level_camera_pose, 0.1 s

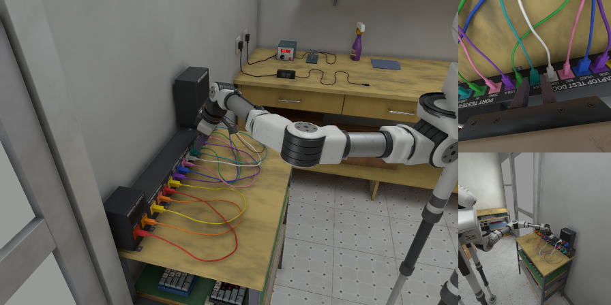R -114 637 997, -38 92 12, -28 1 -96, 23. Base. Camera 721, -1 56 83, 100 2 0
R472659499462592512472501404023 B500500500

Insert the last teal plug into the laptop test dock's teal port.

R479650496457589513472500404063
